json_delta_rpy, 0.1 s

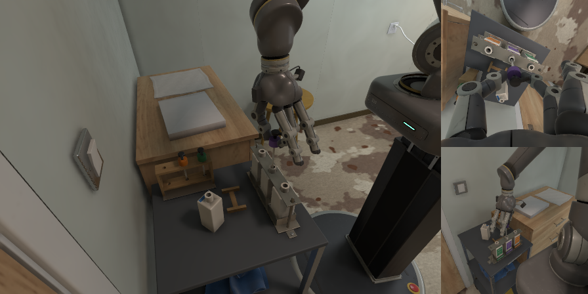R 456 12 1093, -5 8 -100, -48 87 9, 25, tips 0 -26 175, 30 100 175, 0 22 177, -30 100 175. Base. Camera 636 487 1461, -6 -78 -62, -99 13 -7

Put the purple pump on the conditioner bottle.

{"arm": {"position": {"x": 0.2, "y": -0.1, "z": -14.3}, "rotation": {"roll": 0.0, "pitch": 0.1, "yaw": 0.0}, "grip": 0.07}}
